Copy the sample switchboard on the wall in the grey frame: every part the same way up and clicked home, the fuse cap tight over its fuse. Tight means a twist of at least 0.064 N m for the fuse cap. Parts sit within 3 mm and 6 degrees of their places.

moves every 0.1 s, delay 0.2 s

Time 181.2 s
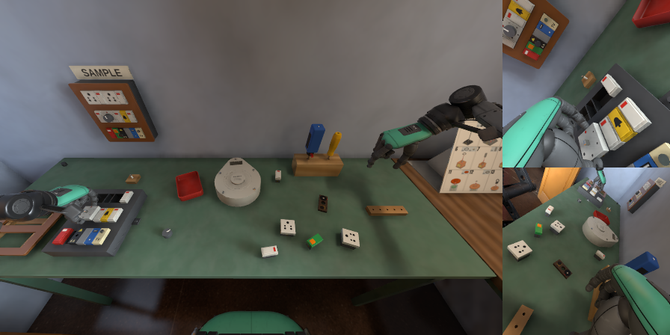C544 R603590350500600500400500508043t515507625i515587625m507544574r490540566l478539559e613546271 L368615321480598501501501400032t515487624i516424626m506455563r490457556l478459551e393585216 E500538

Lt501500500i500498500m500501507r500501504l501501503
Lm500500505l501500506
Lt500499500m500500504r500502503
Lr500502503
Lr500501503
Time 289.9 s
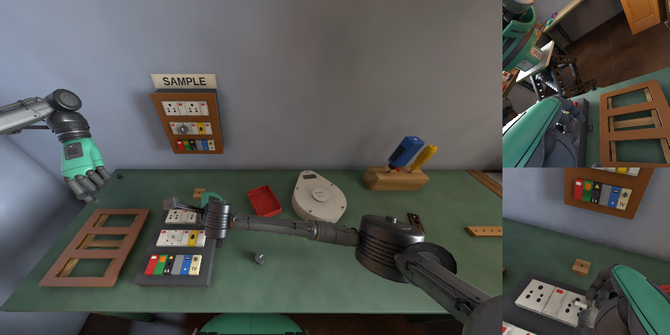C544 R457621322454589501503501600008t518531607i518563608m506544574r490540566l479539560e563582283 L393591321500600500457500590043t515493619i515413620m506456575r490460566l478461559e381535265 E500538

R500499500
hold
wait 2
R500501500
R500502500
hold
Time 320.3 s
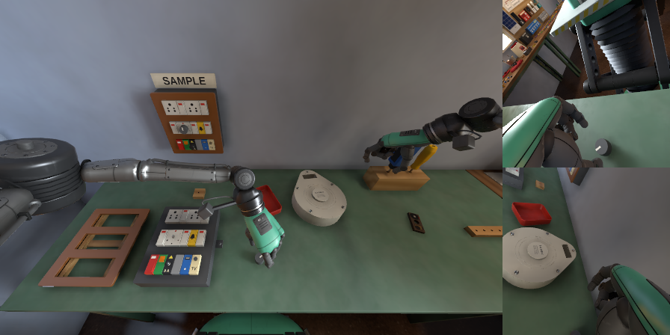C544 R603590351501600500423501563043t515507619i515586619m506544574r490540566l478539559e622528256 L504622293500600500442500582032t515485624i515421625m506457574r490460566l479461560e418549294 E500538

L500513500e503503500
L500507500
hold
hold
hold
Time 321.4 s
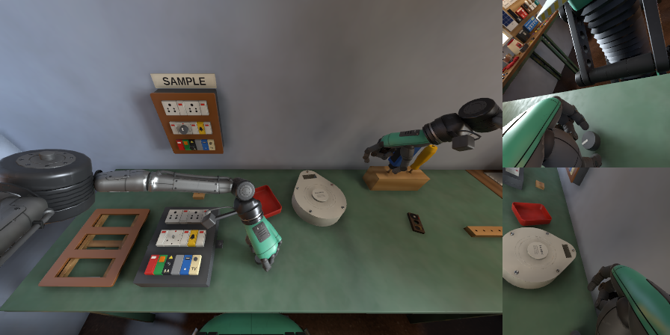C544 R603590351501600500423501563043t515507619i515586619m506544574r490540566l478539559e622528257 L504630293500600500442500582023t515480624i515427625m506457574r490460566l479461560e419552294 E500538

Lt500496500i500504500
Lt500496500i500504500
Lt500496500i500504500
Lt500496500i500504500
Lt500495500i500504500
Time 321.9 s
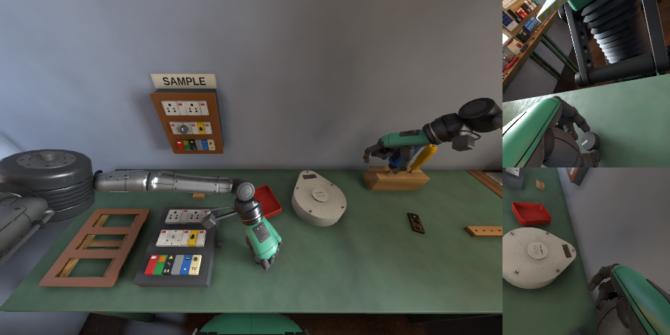C544 R603590351501600500423501563043t515507619i515586619m506544574r490540566l478539559e622528257 L504630293500600500442500582014t515473625i515432625m506457574r490460566l479461560e419552294 E500538

L500499500t500495499i500504499
L500497500t501488496i502512496m500500497r500500497l500500498
L500493500t502480493i503520493l501500497
L499483500t502480493i503520493m500500497r500500497
L496472500500498500500t501480494m500500497r500500497l501499497
L487461502500494500500m500500497e479478495
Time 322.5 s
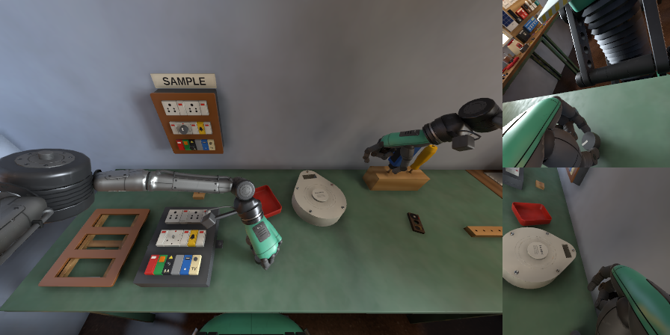C544 R603590351501600500423501563043t515507619i515586619m506544574r490540566l478539559e622528257 L504628293500600500442500582011t516471624i516434625m506456572r490460564l479461557e418550294 E500538

L476457504500490500500m500500497r500500497l500500498e468474489
L460460507500484500500t502480494m500500497r499500497l500500498e452477476
R499500499 L448469509499478500500e444481464
L441481511499475500500m500500497r500499497l500499498
L439491512499474501500
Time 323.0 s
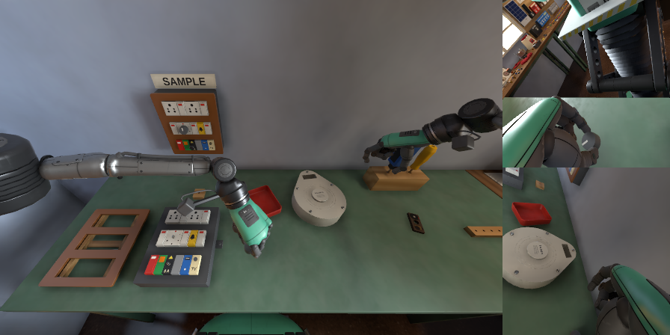C544 R603591351500600500423500563043t515507619i515586619m506544574r490540566l478539559e622528257 L491609295501600501428500570010t515471624i516434625m506456567r490460559l479460554e398539284 E500538

L438497511499474501500m500500497r500499498l500499498
L439500511499474501500
L441502511500475500500
L444505511500477500500t503480494m500499499r500499499l500499499
L455512509500481501500
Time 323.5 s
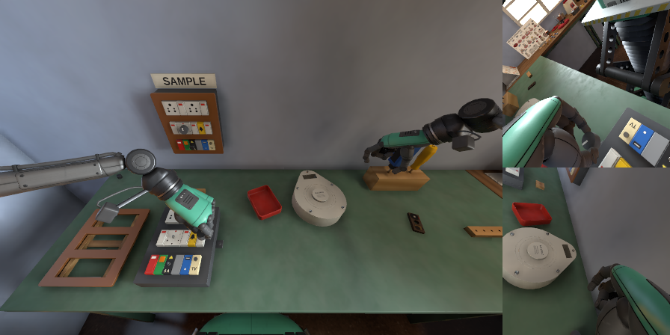C544 R603590351500600500423500563043t515507619i515586619m506544574r490540566l478539559e622528256 L459605301501600500404501529010t515471624i516434625m506456563r490459557l478459551e376537254 E500538

L469518506499486501500
L483517503500493501500
L493511502500497501500
L499505501
hold
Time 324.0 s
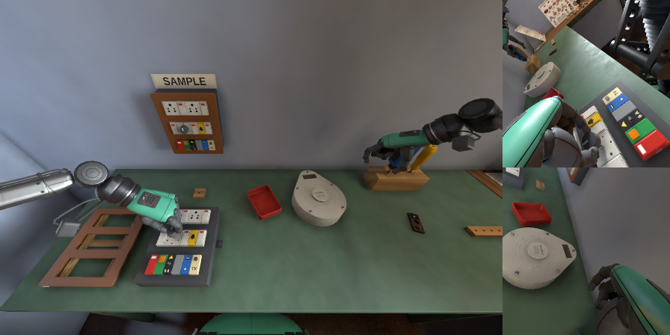C544 R603590351501600500423501563043t515507619i515586619m506544574r490540566l478539559e622528256 L442612303500600500400500504011t516471624i516434625m506455563r490458556l478458551e373538243 E500538

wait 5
L500499500
hold
hold
hold
L499501498501502500500
L499501497501504500500
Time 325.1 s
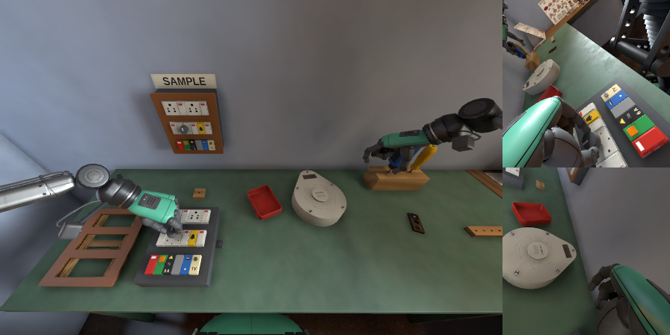C544 R603590351501600500423501563043t515507619i515586619m506544574r490540566l478539559e622528256 L442613304500600500400500503011t516471624i516434625m506455563r490458556l478458551e373538244 E500538

L499502497501504501500
hold
L499501499
hold
hold
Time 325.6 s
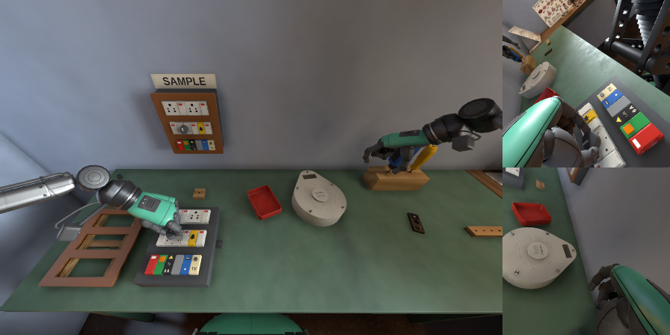C544 R603590351501600500423501563043t515507619i515586619m506544574r490540566l478539559e622528256 L441613303499600501400499508011t516471624i516434625m506455563r490458556l478458551e373538244 E500538

hold
L500501500
L500502500499500499500
L500502500
L500503500
L500504500
L500504499
hold
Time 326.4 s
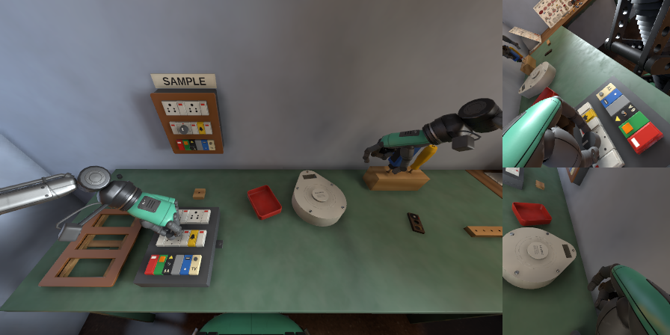C544 R603590351501600500423501563043t515507619i515586619m506544574r490540566l478539559e622528256 L441615303500600500400500508011t516471624i516434625m506455563r490458556l478458551e373539244 E500538

L500500500
hold
hold
L500502500t501490497i501510497
L500505500500499500500t499500500i500501500
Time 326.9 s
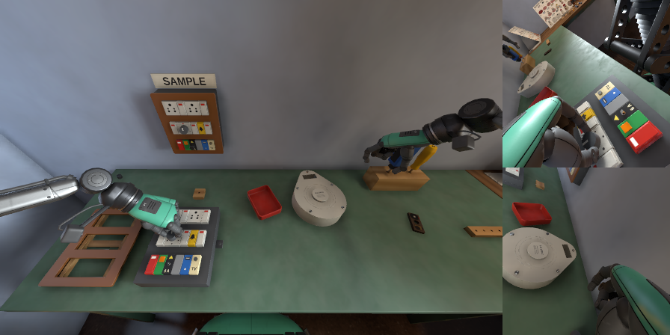C544 R603590351501600500423501563043t515507619i515586619m506544574r490540566l478539559e622528256 L441616303500600500400500508011t516471624i516434625m506455563r490458556l478458551e373539244 E500538

L500505500t500501500i500499500
L500501500t500501500i500499500
L500494499t500501500i500498500
L502488499500500499500t500502500i500498500
L507483499500500497500t500510500i500491500m500501504r500500503l500502503
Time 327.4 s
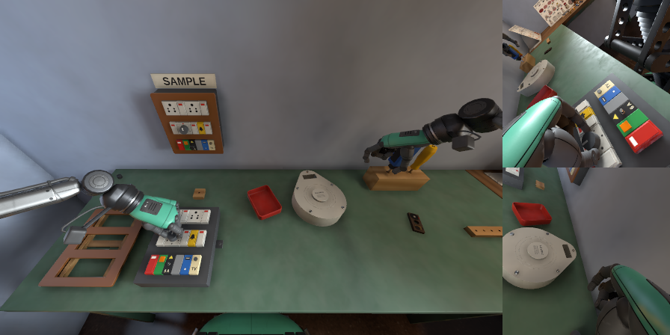C544 R603590351501600500423501563043t515507619i515586619m506544574r490540566l478539559e622528256 L441617303500600500400500507014t515473624i516432625m506455563r490458556l478458551e373539244 E500538

L513481499500501494500t500515500i500486500m500502507r500501503l500501503
L518487499499501492500i500489500m500501509r500502507l501502506e501497505
L520494499499501491500i500495500l501501503
L514500500499500493500m500499504r500500504l500500502
L507503499r500500502l500500502
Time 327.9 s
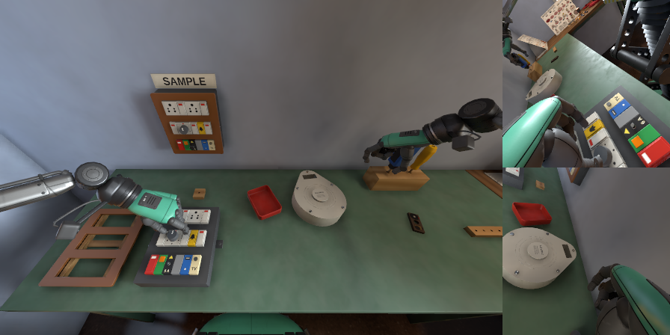C544 R603591351501600500423501563043t515507619i515586619m506544574r490540566l478539559e622528257 L447610302509600500401509508034t515487625i516418625m506457571r490460561l478460555e373538245 E500538

L502506499m500500502r500500502
L500508499r500500502
L500510500l500500502
L500509500
L500506500
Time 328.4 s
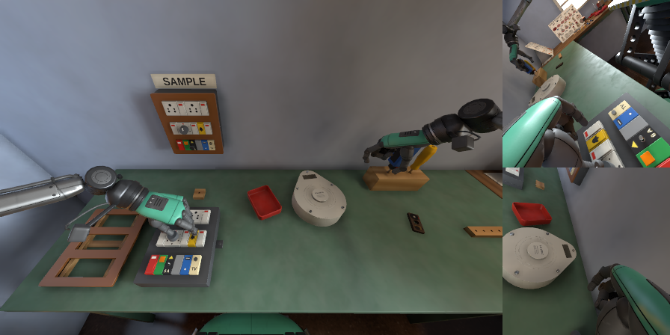C544 R603591351501600500423501563043t515507619i515586619m506544574r490540566l478539559e622528257 L450612302513599499401514508036t515489624i516418625m506457574r490460565l478460558e374539247 E500538

Lt499500500
hold
Lt498500500l501501500
hold
L500505499
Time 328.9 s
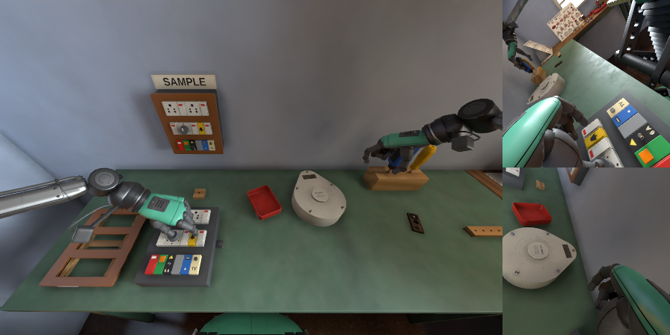C544 R602591351501600500423500563043t515507619i515586619m506544574r490540566l478539559e622528257 L450613303512599499401512507036t516488624i516418625m506457574r490460566l478460559e374539247 E500538

hold
L500502500
L500498500
L500488500t498500501
L500480499t499500500
L500481499t501500500
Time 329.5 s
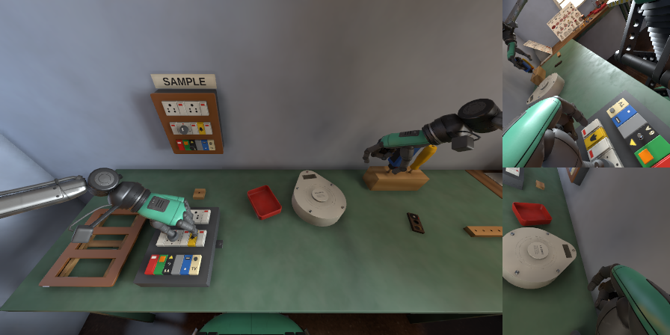C544 R603591351501600500423501563043t515507619i515586619m506544574r490540566l478539559e622528256 L450611302513599499401513507036t514488624i516418625m506457574r490460566l479461559e374539246 E500538

L500488500
L500494500
L500498500
hold
hold
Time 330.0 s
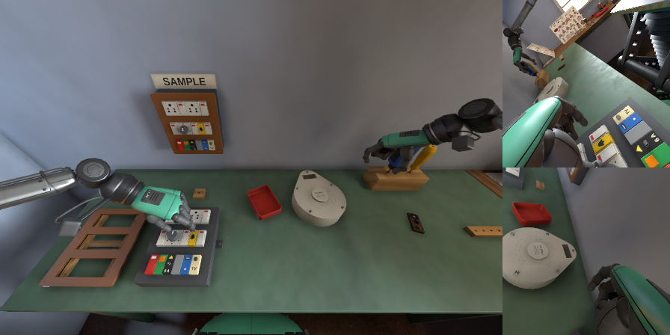C544 R603591351501600500423501563043t515507619i515586619m506544574r490540566l478539559e622528257 L450606302513599499401513508036t515488624i516418625m506457574r490460566l479461559e373538244 E500538

hold
Lt500503500i500496501m500500504
Lt500510501i503488501m499498521
Lt500518500i505483500m498477542
Lt500519499i506484499m500445544
Lt500514498i505490499m501447528
Li504494498m502463508
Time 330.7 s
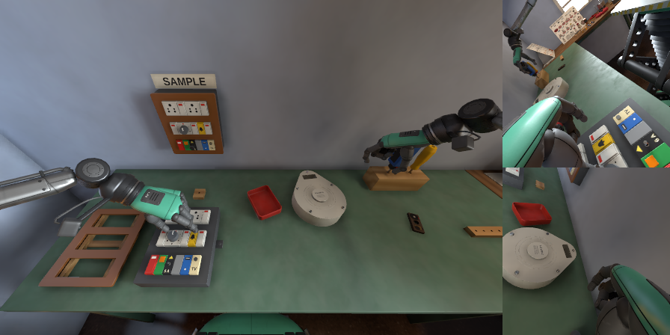C544 R603591351501600500423501563043t515507619i515586619m506544574r490540566l478539559e622528257 L450606302514599499401514508063t515502625i519403626m505446609r490460566l479461559e373538244 E500538

Li502497499m501483499
Lm500492499
hold
hold
hold
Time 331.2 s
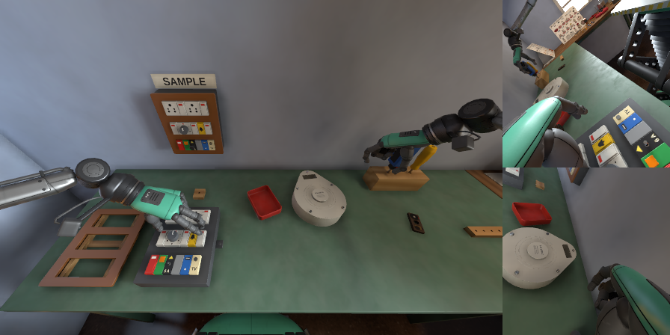C544 R603591351501600500423501563043t515507619i515586619m506544574r490540566l478539559e622528257 L450606302514599499401514508096t515512623i524396625m506394625r490460566l479461559e373538244 E500538

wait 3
L497500503500498500500t500490502i500506501m500506500
L492500509500495500500t500484502i500511501m500511500
L481500522500487501500t500485501i500510500m500512500
L469500535500478501500t500490500i500506499m500512500
L458500546500470502500t500491499i500507499m500512500
L452500551500467502500t500488500i500510500m500512500
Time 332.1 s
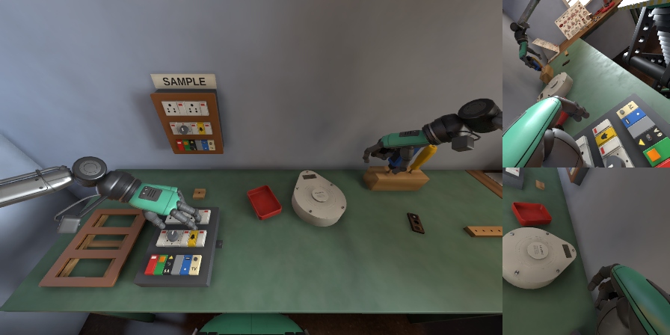C544 R602591351501600500423501563043t515507619i515586619m506544574r490540566l478539559e622528257 L445606309513599501401513494075t515496625i524408626m506406625r490460566l479461559e372537243 E500538

L450499552499465502500t500488500i500510500m500512500
L450500551499464502500t500490500i500511500m500511500
L450499549499464503500t500498500i500510500m500505500
L449499546499464503500t500498500i500505500m500504500e501496508
L449499542499464502500e502494510
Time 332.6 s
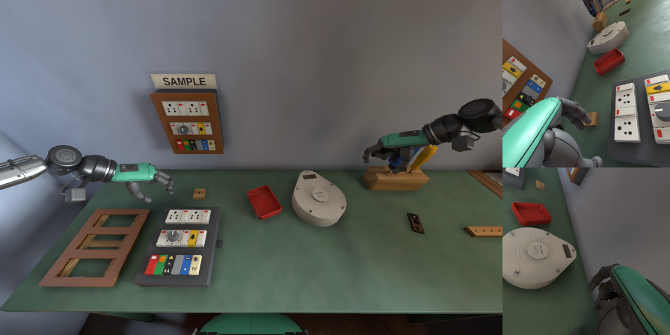C544 R603591351501600500423501563043t515507619i515586619m506544574r490540566l478539559e622528257 L419606334508600505422509438043t515481625i524422626m506424625r490460566l479461559e373537243 E500538

L449499538499464502500t501490498i500504499m500506499r500500498l500499499e503496511
L450500534499465502500t500499500i500502500m500501500r499500500l500499500
L450500531498464502500t500501500i500501500
L449500527498464501500r500500501l500500501
L449499525499464501500
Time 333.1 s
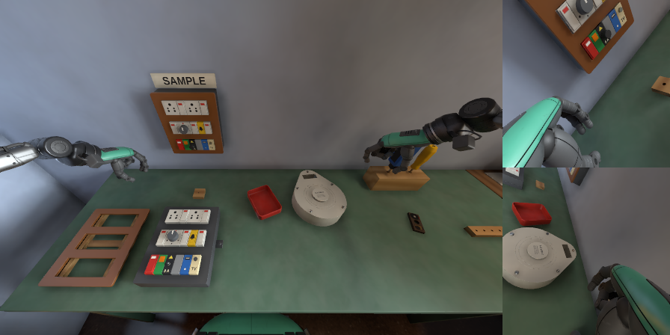C544 R603590351501600500423501563043t515507619i515586619m506544574r490540566l478539559e622528256 L392606354502600504474505403034t515477624i524428625m506429625r490460565l479460559e375535250 E500538

L448504523498464501500
L449509524498465501500
L453518525498468501500
L459524525499473501500e527511543
L473521518499482501500
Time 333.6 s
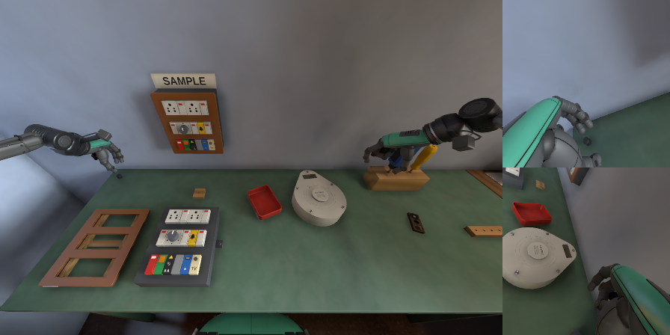C544 R603590351501600500423501563043t515507619i515586619m506544574r490540566l478539559e622528256 L365608366501600501537501407037t515480624i524427626m506427625r490460566l479461560e381537264 E500538

L486513511500490501500
L495506504
hold
hold
hold
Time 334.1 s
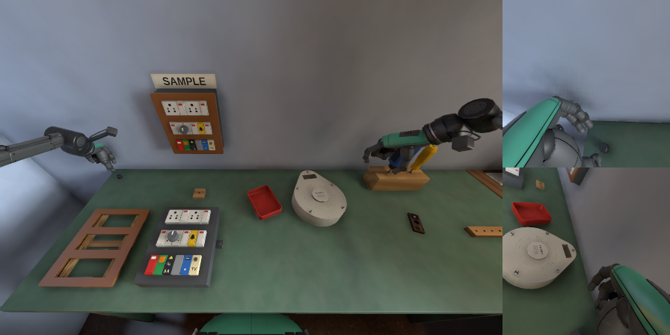C544 R603591351501600500423501563043t515507619i515586619m506544574r490540566l478539559e622528256 L355616372501600500557500418037t515480624i524427626m506427625r490460566l479461560e388541274 E500538

L498507499500499500500
L497515498
L498522498
L498524499
L499524499
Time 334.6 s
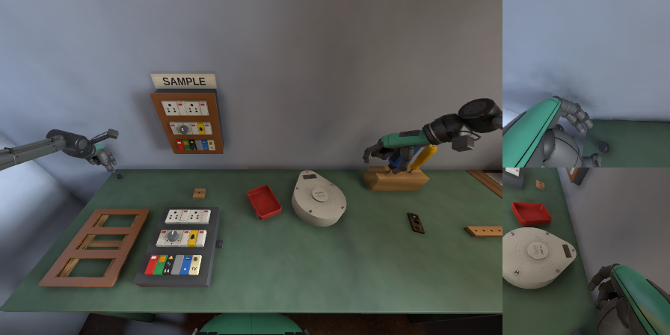C544 R603591351501600500423501563043t515507619i515586619m506544574r490540566l478539559e622528257 L354620372500600500558500418037t515480624i524427626m506427625r490460566l479461560e389544275 E500538

L500520499
L500513500
L500508500
hold
hold
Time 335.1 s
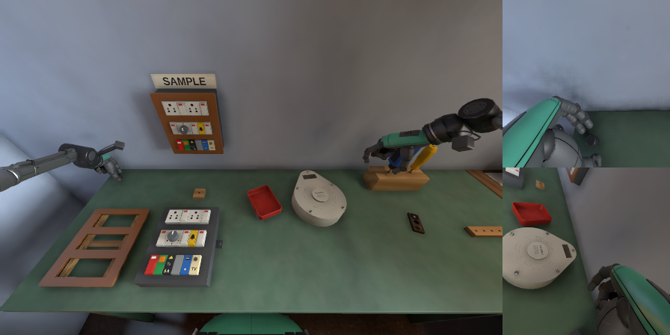C544 R603591351501600500423501563043t515507619i515586619m506544574r490540566l478539559e622528256 L354630371500600500558500418037t515480624i524427626m506427625r490460566l479461560e393550278 E500538

hold
L500500500500499500500t500495500i500505500m500505500
L499499500
Lt500495500i500506500m500505500
Lt500496500i500506500m500505500
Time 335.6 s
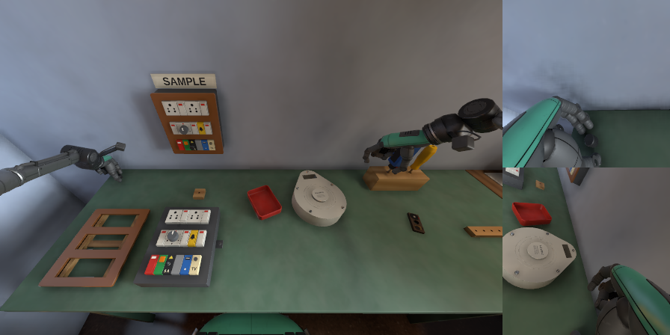C544 R603591351501600500423501563043t515507619i515586619m506544574r490540566l478539559e622528256 L353631371500600500558500419030t515476624i524431626m506431625r490460566l479461560e393550278 E500538

Lt500496500i500506500m500505500
Lt500496500i500506500m500505500
Lt500496500i500506500m500505500
Lt500496500i500506500m500505500
Lt500496500i500506500m500505500
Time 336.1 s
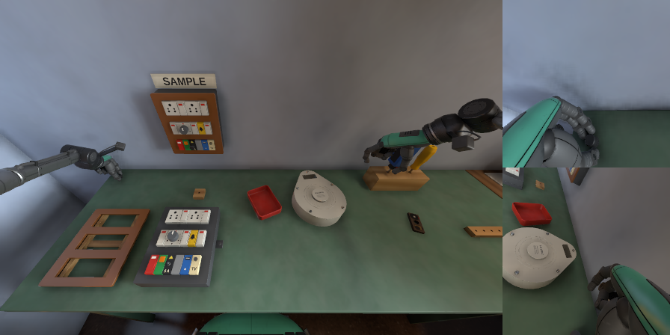C544 R603591351501600500423501563043t515507619i515586619m506544574r490540566l478539559e622528256 L353630371500600500558500419016t515471624i524440626m506438625r490460566l479461560e393550278 E500538

Lt500501500i500501499m500505500
L500500500m500505500
Lm500505500
Lt500497500i500501500m500501500
Lt500492498i499503499m500501498l500500499
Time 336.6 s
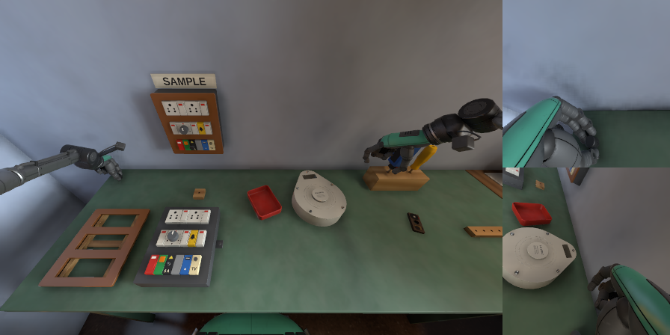C544 R603591351501600500423501563043t515507619i515586619m506544574r490540566l478539559e622528256 L353630371500600500558500419013t515472625i524442625m506446626r490460566l479461560e393550278 E500538

Lt500490498i499504499m500502498r500500497l500500497
Lt501492498
Lt501492498i499505499m500503499r500500497l501500497
L501497500t501491498i499506498m500504498r500500497l501499498
L501493498500501500500l501499498
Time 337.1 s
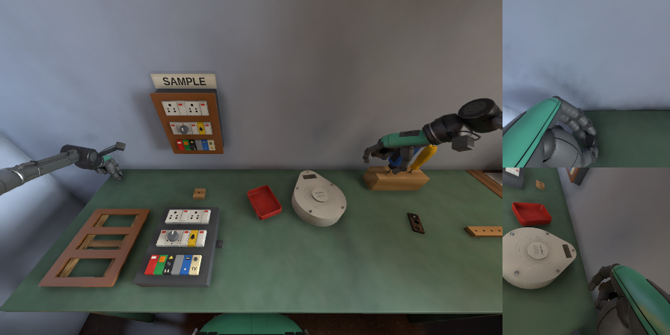C544 R603591351501600500423501563043t515507619i515586619m506544574r490540566l478539559e622528256 L353631371500600500558500419010t515469624i524442626m506445625r490460563l479461557e393550278 E500538

L501482492r500500497l500500498
L501471484t501490497r500500497l500500498e474471476
L501460473i499506498l500500498e467467463
L501456465t502488497i499507498m500504498r500499498l500499498
L499458467499500500500m500505498l500499498
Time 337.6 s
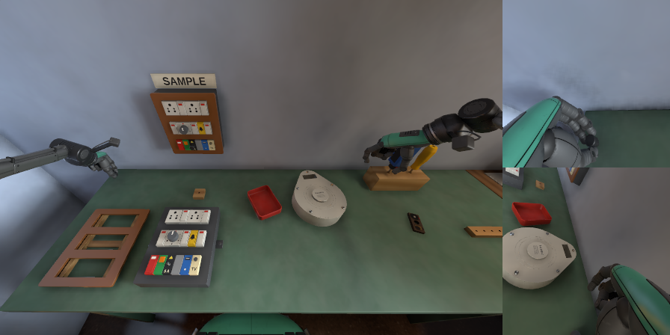C544 R603590351501600500423501563043t515507619i515586619m506544574r490540566l478539559e622528256 L354620365500600500558500418009t515468624i524442625m506446625r490460559l479460553e383539268 E500538

L497465475r499499498
L497478485t501488496i498508497r499499499l500499499
L498489493
L499496498r500498499
hold
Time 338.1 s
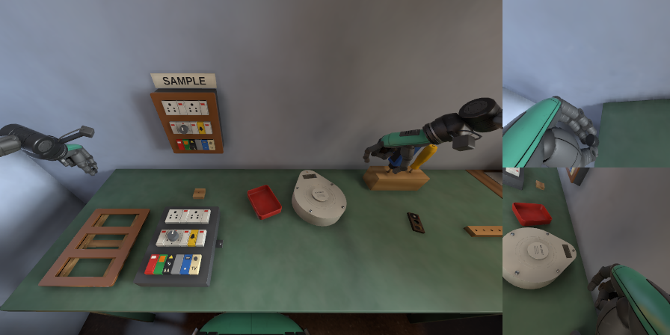C544 R603590351501600500423501563043t515507619i515586619m506544574r490540566l478539559e622528256 L354605354500600500558500418009t515468624i524442625m507446625r490458557l478458551e375534253 E500538

hold
hold
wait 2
Le500504498
L501500499e499510497
Lt503488497m499504498e499511496
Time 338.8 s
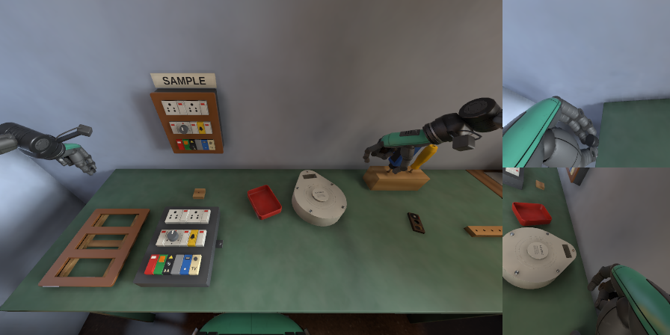C544 R603590351501600500423501563043t515507619i515586619m506544574r490540566l478539559e622528256 L354604354500600500558500418009t515468624i524442625m507446625r490457556l478458551e375535252 E500538

L500501500e500511497
L500500501e500510498
L501501500e500510498
Le500510497
Le501512497
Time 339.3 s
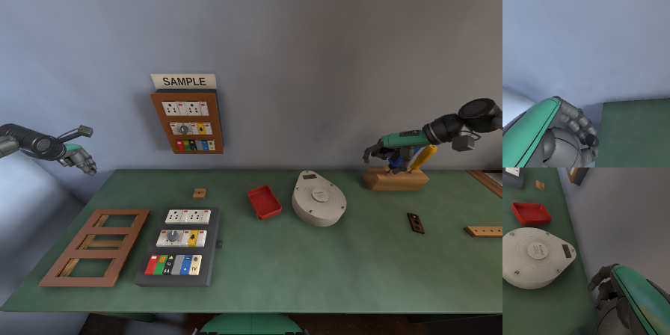C544 R603590351501600500423501563043t515507619i515586619m506544574r490540566l478539559e622528256 L354604354500600500558500418009t515468624i524442625m506447624r490457556l478458551e375540251 E500538

L500500499
L500501499500500499500e501511498
Le502514498
Le502515498
Le502512498
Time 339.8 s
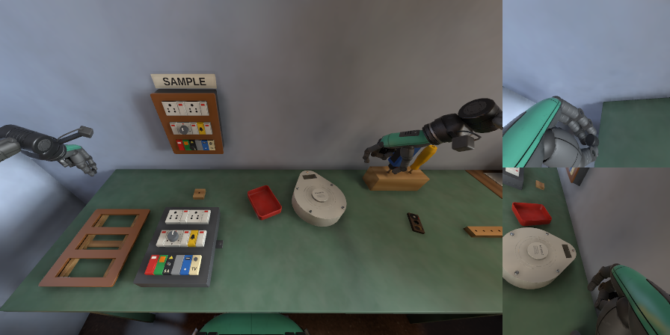C544 R603590351501600500423501563043t515507619i515586619m506544574r490540566l478539559e622528257 L354604354500600500558500418009t516468624i524442625m506447624r490457556l478458551e376547250 E500538

L500501499t501488496i498509497m500502499e503515498
Le504516498
Le505518499
Le506519500
L500500500e508522501
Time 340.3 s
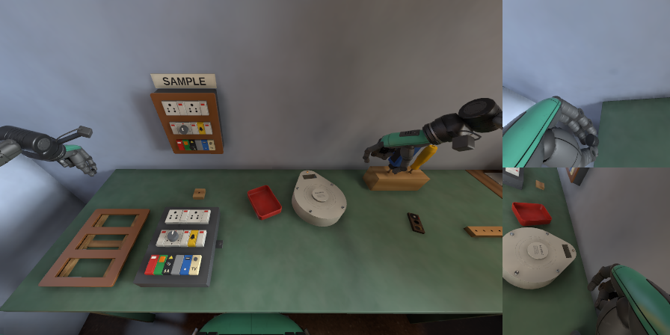C544 R603590351501600500423501563043t515507619i515586619m506544574r490540566l478539559e622528257 L354604354500600500558500418009t515468624i524442626m506446625r490457556l478458551e377555250 E500538

Le510523502
Le512524503
L499500499
hold
hold
